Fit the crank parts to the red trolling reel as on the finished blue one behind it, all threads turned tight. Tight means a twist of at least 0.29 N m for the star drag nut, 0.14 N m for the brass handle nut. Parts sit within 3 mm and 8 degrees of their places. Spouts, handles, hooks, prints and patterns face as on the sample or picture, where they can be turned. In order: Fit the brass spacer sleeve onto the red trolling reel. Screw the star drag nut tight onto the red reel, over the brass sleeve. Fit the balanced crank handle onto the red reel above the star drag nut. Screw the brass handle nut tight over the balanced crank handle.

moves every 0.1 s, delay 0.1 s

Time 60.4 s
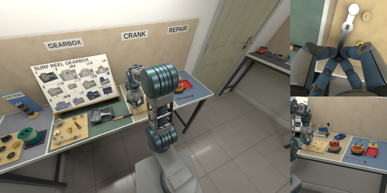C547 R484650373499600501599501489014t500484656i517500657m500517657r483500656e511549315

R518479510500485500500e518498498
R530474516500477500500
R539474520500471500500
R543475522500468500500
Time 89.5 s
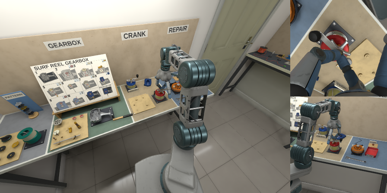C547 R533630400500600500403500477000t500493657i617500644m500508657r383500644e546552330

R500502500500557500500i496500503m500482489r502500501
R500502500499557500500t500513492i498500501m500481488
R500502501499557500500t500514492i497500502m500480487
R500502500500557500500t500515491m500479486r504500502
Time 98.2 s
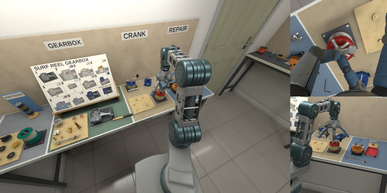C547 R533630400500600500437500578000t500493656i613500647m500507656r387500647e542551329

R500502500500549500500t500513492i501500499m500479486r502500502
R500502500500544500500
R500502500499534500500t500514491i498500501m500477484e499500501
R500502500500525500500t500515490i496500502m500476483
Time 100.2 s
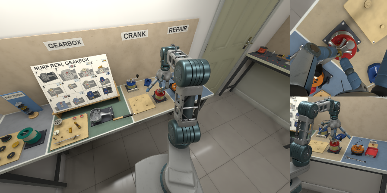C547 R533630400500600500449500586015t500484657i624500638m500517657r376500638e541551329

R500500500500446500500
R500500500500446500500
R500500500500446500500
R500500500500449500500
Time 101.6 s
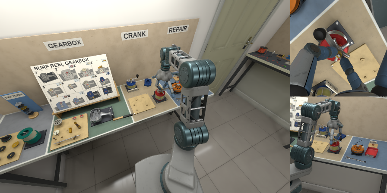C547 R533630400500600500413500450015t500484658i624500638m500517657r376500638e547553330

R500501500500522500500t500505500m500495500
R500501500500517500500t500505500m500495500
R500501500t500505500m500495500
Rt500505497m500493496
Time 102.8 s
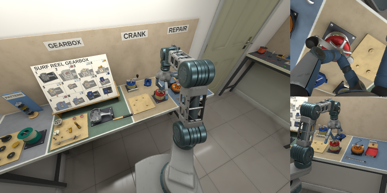C547 R533630400500600501400500491000t500493657i618500643m500508656r382500643e545552330

R500502500499533500500t500511494i496500503m500483490r505500503
R500502500500533500500t500512493i495500504m500482489r504500503
R500502500500534500500t500513493m500481488
R500502500500534500500t500514492i497500502m500480487r502500502
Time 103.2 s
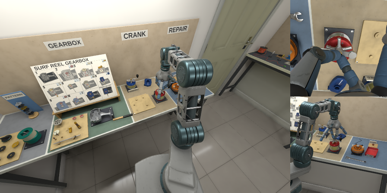C547 R533630400500600500407500538000t500493657i614500646m500508657r387500647e544552329

R500502500500533500500i497500502m500479486r502500501
R500502500500533500500t500515491m500478485r502500501
R500502500499534500500t500516490i498500501m500477484
R500502500500534500500i498500501m500476483r502500501
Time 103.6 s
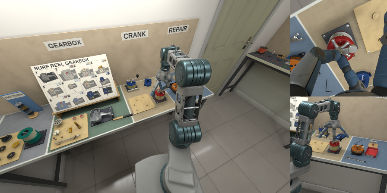C547 R534630400500600501436500577000t500493657i610500649m500508657r390500649e542551329

R500502500500533500500t500517489i498500501m500475482
R500503500500533500500t500518488i498500501m500474481r502500502
R500503500500533500500i498500501m500473480r502500502
R500503500500531500500t500519487i498500501m500472479r503500502
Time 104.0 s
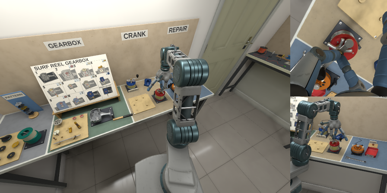C547 R533631400500600500480500598000t500493657i608500650m500508657r391500650e540551329

R500504500500528501500t500520487i498500501m500471479r501500500
R500504500500522501500t500521486i498500502m500470477
R500504500499517500500i498500502m500469476r502500501
R500505501499515500500t500522485i498500502m500468475r503500502
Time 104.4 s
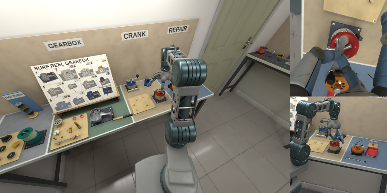C547 R533631400500600501519499598000t500493657i606500651m500508657r393500651e539551329

R500505501500517500500t500522484i498500501m500467474e501501502
R500505500500518500500t500523484i499500500m500466473r503500501
R500505500499518500500t500524483m500465472r502500501
R500505500499518500500i498500501m500465471r502500501
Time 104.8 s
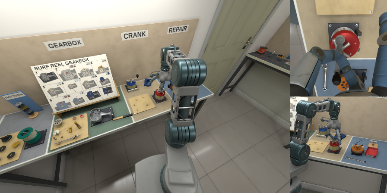C547 R533631400500600501542499591000t500493657i604500653m500508657r396500653e538551329

R500505500500518500500t500525482i497500501m500464470r502500501
R500505500500518500500t500526481i497500502m500463468r502500501
R500505500499518500500
R500505500499518500500t500527480i498500501m500461466r502500501
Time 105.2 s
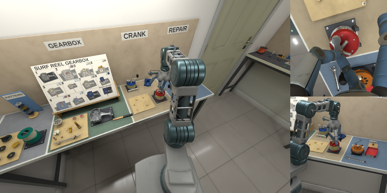C547 R533631400500600501564499577000t500493656i601500654m500507657r399500654e537551329

R501504500499518500500
R501504500500518500500i498500501r503500501
R500504500500518500500
R500504500500518500500
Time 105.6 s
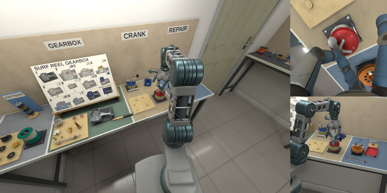C547 R533631400500600500581500558000t500494656i599500655m500507656r401500655e536551329

R500504500499518500500i498500501r501500501
R500504500499518500500
R501504500499518500500
R501504500500514500500
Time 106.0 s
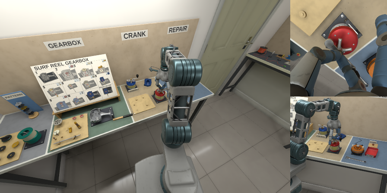C547 R533631400500600500594500535000t500494656i598500656m500507656r402500656e535551329

R501504499500509500500
R501504499500507500500
R500500501500499500500
hold
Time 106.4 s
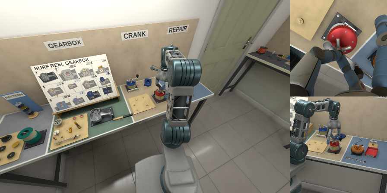C547 R533631400500600501598500521000t500494656i597500656m500507656r403500656e534551329

hold
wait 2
Rt500526481i500500499m500462467
Rt500512489i508500496m500478481r492500496
Rt500486500i520500488m500508497r480500488
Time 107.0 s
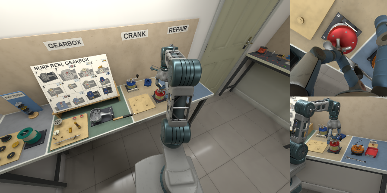C547 R533630400500600501597500524000t500494656i597500656m500507656r403500656e534551329

Rt500475501i520500488m500528501r481500488
Rt500471503i518500487m500530503r485500490
Ri511500491r489500491
Ri507500493r492500493
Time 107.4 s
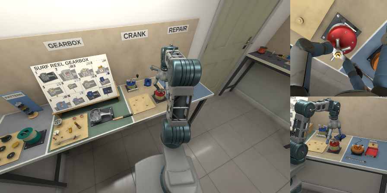C547 R533630400500600501597500524041t500468657i619500643m500528656r383500644e534551329

Rm500509501
Ri502500498m500509501
Rm500510502
R502500500i500500501m500510502r499500499
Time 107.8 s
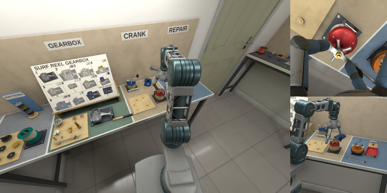C547 R533630400500600501597500524050t500463657i624500638m500532656r377500639e534551329

R503498500i500500501m500511502
R503494500m500511503
R502485500m500511503
R501477499
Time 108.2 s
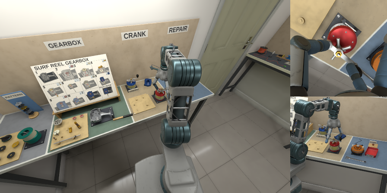C547 R533628400500600501597500524056t500463657i624500638m500538657r376500638e534551328

R500469496
R498465492m500496499
R496464487m500493499
R495467483
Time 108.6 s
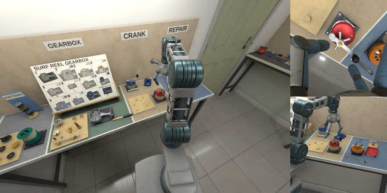C547 R533615397500600501597500524061t500463657i624500638m500543659r376500638e534550325

R494473479m500496499
R493479477
R494485479
R495491483
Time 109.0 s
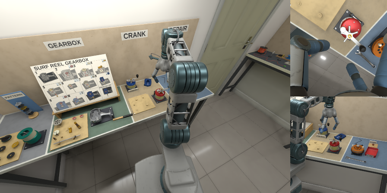C547 R530604389500600501597500524055t500463657i624500638m500537658r376500638e533548317

R497497491
R499499497
hold
hold
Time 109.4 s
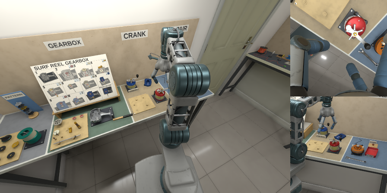C547 R529603385500600501597500524055t500463657i624500638m500537658r376500638e533547313

hold
hold
hold
hold
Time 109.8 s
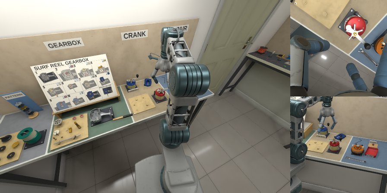C547 R529603385500600501597500524055t500463657i624500638m500537658r376500638e533547313

hold
hold
hold
hold
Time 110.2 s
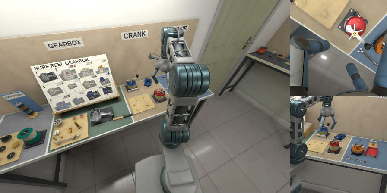C547 R529603385500600501597500524055t500463657i624500638m500537658r376500638e533547313

done
